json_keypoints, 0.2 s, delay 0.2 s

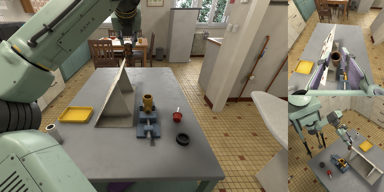R 763 142 391, 72 18 -67, 25 -97 0, 31. Base. Camera 244 11 487, 83 11 -55, 13 -99 0
{"arm": {"points": [675.9, 120.2, 471.0, 756.5, 166.8, 391.1, 769.1, 117.7, 391.2]}, "base": [0.0, 0.0, 0.000]}

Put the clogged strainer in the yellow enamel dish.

{"arm": {"points": [672.8, 214.1, 468.2, 745.0, 270.0, 387.8, 761.7, 233.5, 387.5]}}
